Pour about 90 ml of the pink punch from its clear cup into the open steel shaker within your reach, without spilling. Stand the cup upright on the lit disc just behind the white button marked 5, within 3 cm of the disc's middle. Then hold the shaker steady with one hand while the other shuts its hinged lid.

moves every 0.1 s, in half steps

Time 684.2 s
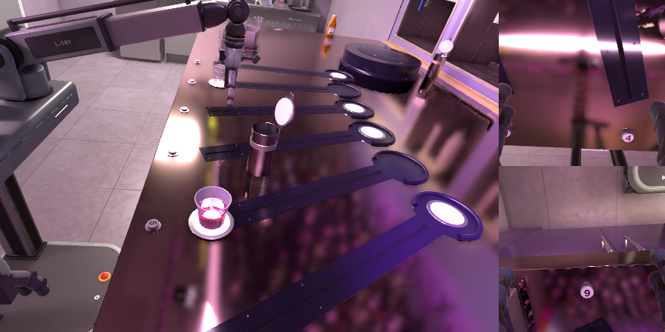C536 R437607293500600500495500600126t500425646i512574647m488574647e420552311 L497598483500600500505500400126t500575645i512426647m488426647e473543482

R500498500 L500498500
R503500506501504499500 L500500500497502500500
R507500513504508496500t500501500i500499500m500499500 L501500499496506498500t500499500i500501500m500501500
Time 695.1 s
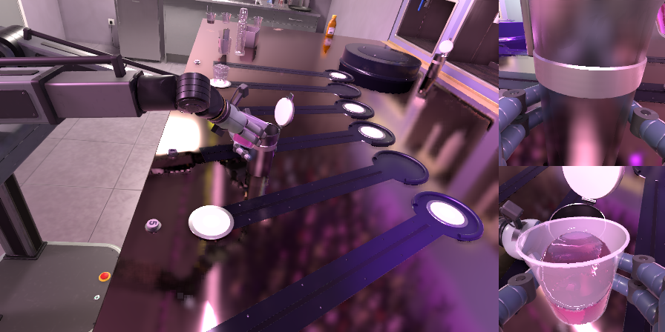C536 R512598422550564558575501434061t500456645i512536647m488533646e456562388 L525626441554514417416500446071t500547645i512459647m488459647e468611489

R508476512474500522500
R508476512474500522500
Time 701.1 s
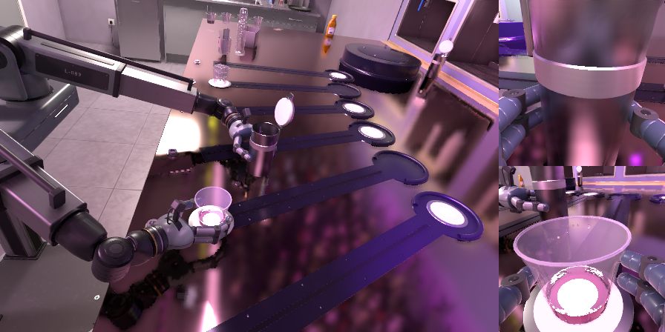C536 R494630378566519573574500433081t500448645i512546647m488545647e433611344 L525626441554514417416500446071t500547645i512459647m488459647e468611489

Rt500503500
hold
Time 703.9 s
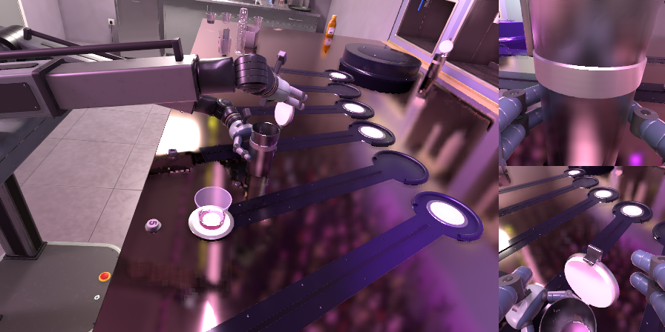C536 R533578442541548578589500454094t500444645i512555647m488555647e483553394 L525626441554514417416500446071t500547645i512459647m488459647e468611489

R520522594
R493512556
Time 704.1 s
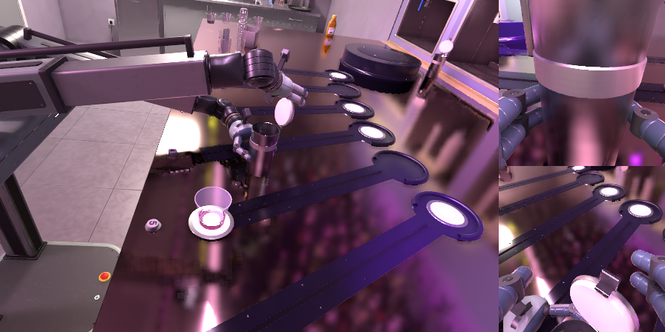C536 R535580451539550578590500455094t500444645i512555647m488555647e487554402 L525626441554514417416500446071t500547645i512459647m488459647e468611489

R466496519
R442486489
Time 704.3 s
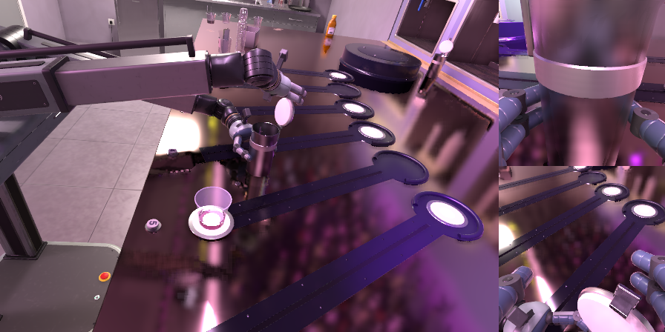C536 R533581454539550578590500456094t500444646i512555647m488555647e485554404 L525626441554514417416500446071t500547645i512459647m488459647e468611489

R433486476
R431498471
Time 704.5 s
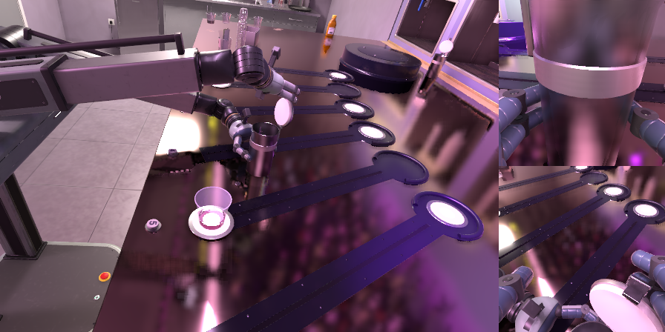C536 R528580452539550577589500455095t500444645i512555647m488556647e480554403 L525626441554514417416500446071t500547645i512459647m488459647e468611489

R431508471
R433518473
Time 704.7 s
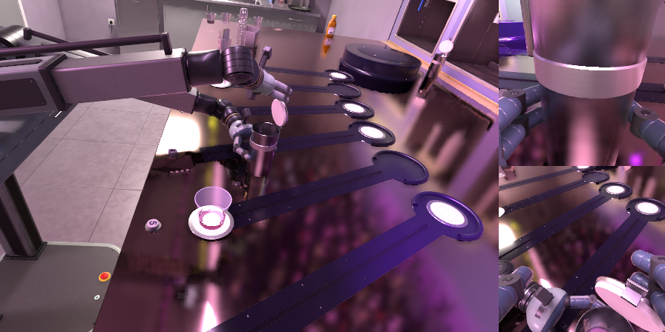C536 R523580450539550577589500455095t500444645i512555647m488556647e474554400 L525626441554514417416500446071t500547645i512459647m488459647e468611489

R437528474
R443540477
